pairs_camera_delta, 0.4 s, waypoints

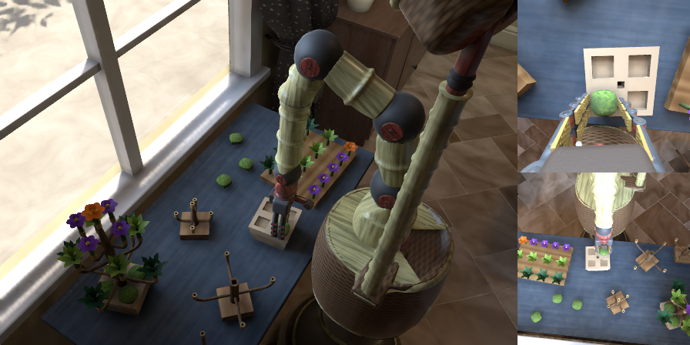R 78 181 1553, -2 66 75, 39 -68 62, 57. Base. Camera 1390, 3 -66 -75

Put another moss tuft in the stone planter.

position x=+0 y=-5 z=-6 rotation rx=-0.1 ry=+0.3 rz=+0.2 grip=+11 | base forward=+1 left=+0 turn_left=+0.0
